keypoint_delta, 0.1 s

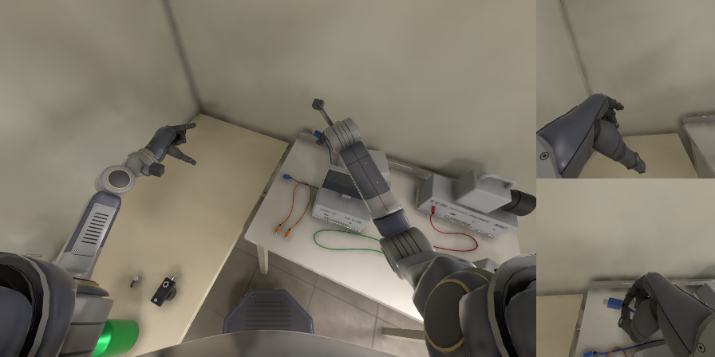R 191 534 525, -32 88 36, 75 0 66, 0, tips 17 38 106, 19 52 107, 7 45 63, -10 42 56, -22 42 51. L -234 477 451, 50 71 50, 0 58 -82, 71, tips 15 12 123, 15 -104 124, 6 -43 75, -10 -40 66, -21 -39 60. Base. Head 0 56. Camera 777, 0 83 56, 100 0 0

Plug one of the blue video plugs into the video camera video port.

R499500500t504520487i504482487m500500501r500500500l501499501 L499500500501503497501498504t500500500i501498500m500500500r500500500l500500500 B481461500
